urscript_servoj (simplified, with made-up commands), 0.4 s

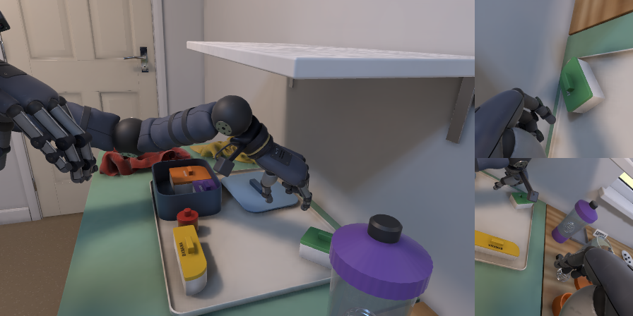R joints 119 18 -82 125 87 -98 106, 373 7 255, 0 0 -100, 100 0 0, 96, tips 15 -12 123, 21 106 124, 4 106 125, -13 107 122, -28 104 102. L joints 64 27 -48 77 29 -80 7, 713 240 92, 11 39 -92, -96 29 1, 39, tips 15 -10 125, 16 -83 126, 6 -43 74, -10 -40 66, -22 -39 60. Torso joints 539. Camera 634 -342 412, -4 93 -36, 100 6 3
right: servoj([2.0847, 0.3146, -1.4357, 2.1771, 1.5203, -1.7191, 1.8503])
right: rq_move(0)
right: set_thumb([0.015, -0.012, 0.123])
right: set_index([0.021, 0.106, 0.124])
right: set_middle([0.004, 0.106, 0.125])
right: set_ring([-0.013, 0.107, 0.122])
right: set_little([-0.028, 0.104, 0.102])
left: servoj([1.1239, 0.4744, -0.8355, 1.3404, 0.5110, -1.4030, 0.1243])
left: rq_move(152)
left: set_thumb([0.015, -0.010, 0.125])
left: set_index([0.016, -0.083, 0.126])
left: set_middle([0.006, -0.043, 0.074])
left: set_ring([-0.010, -0.040, 0.066])
left: set_little([-0.022, -0.039, 0.060])
set_torso([0.539])

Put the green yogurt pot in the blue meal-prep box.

left: servoj([1.2317, 0.2711, -0.9002, 0.9905, 0.5056, -1.1677, -0.1056])
left: rq_move(153)
left: set_thumb([0.015, -0.009, 0.125])
left: set_index([0.016, -0.084, 0.126])
left: set_middle([0.007, -0.044, 0.073])
left: set_little([-0.021, -0.039, 0.059])
